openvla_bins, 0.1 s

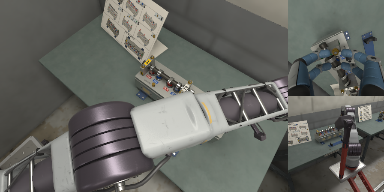R 293 86 598, -4 33 94, -90 40 -17, 23, tips 19 -20 131, 18 20 131, -18 19 130, -18 -19 130. Base. Camera 1639, -1 -42 -91

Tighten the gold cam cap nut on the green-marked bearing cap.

125 129 126 129 108 88 47 128 128 128 128 128 128 128 128 128 128 128 128 128 128 128
